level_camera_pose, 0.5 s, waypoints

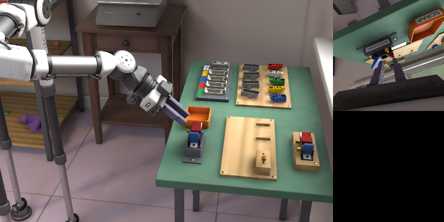R 34 669 1138, 74 67 -10, 25 -13 96, 23. Base. Camera 760, -1 50 87, 100 2 0
R508667535574567490525487596023 B500500500

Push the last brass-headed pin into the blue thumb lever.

R519664527572569499552447567023
